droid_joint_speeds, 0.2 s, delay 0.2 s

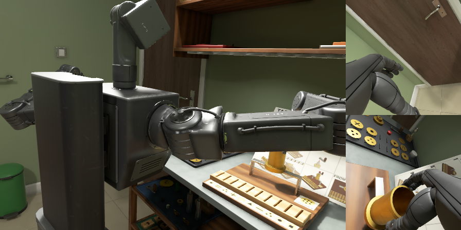R joints 118 67 -116 101 111 -54 -19, 523 -282 1013, -1 -2 -100, 69 72 -2, 61, tips 13 3 105, 20 76 105, 5 76 105, -8 33 50, -18 34 45. L joints 116 130 -85 117 76 -64 10, 294 608 1079, 31 14 -94, -85 -40 -34, 81, tips 13 10 103, 18 -89 104, 3 -90 105, -11 -90 102, -24 -88 86. Torso joints 682. Base. Camera -324 -514 1304, 73 64 -24, 67 -74 6

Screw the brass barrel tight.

[-0.12, -0.30, 0.02, -0.48, 0.35, -0.60, -1.06, 0.24, 0.000, 0.000, 0.000, 0.000, 0.000, 0.000, 0.000, 0.000, 0.000, 0.000, 0.004, 0.015, 0.000, 0.000, 0.000, 0.00, 0.02, -0.01, 0.01, 0.00, 0.01, 0.00, 0.00, 0.000, 0.000, 0.000, 0.000, 0.000, 0.000, 0.000, 0.000, 0.000, 0.000, 0.000, 0.000, 0.000, 0.000, 0.000, 0.007, 0.000, 0.000, 0.00]
